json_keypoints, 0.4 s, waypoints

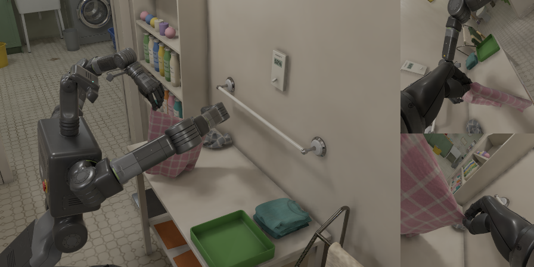R 625 98 962, 17 34 -92, 15 92 37, 0, tips 16 45 122, 19 59 126, 4 57 125, -12 52 122, -27 54 109. L 407 125 1096, 28 -8 -96, -23 96 -15, 0, tips 13 -50 122, 23 -53 126, 4 -53 127, -13 -47 122, -28 -49 109. Base. Camera -72 -1310 1841, 37 78 -50, 90 -44 -2
{"right": {"points": [604.8, 56.7, 1072.3, 623.8, 88.8, 957.8, 626.7, 107.1, 965.2], "thumb": [16.4, 45.1, 121.8], "index": [19.3, 58.9, 125.7], "middle": [3.6, 57.5, 125.1], "ring": [-12.4, 51.9, 121.6], "little": [-27.2, 54.1, 108.9]}, "left": {"points": [372.7, 134.1, 1211.1, 404.5, 134.3, 1094.9, 409.1, 115.1, 1097.9], "thumb": [12.6, -49.9, 122.3], "index": [23.0, -52.5, 126.3], "middle": [4.2, -53.5, 126.8], "ring": [-12.6, -46.7, 122.0], "little": [-27.9, -48.9, 109.4]}, "base": [0.0, 0.0, 0.000]}

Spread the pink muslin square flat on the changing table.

{"right": {"points": [608.2, 74.9, 1094.8, 638.8, 105.4, 982.4, 641.0, 123.9, 989.8], "thumb": [18.7, 67.2, 110.6], "index": [19.6, 39.8, 117.7], "middle": [4.3, 48.8, 121.2], "ring": [-12.4, 51.8, 121.6], "little": [-27.0, 54.1, 108.9]}, "left": {"points": [364.4, 136.0, 1200.9, 395.6, 137.4, 1084.6, 404.9, 120.1, 1088.6], "thumb": [18.7, -74.0, 109.3], "index": [18.8, -32.3, 117.1], "middle": [5.0, -42.2, 120.8], "ring": [-12.6, -46.6, 122.0], "little": [-27.8, -48.8, 109.4]}, "base": [0.1, 0.2, 0.000]}
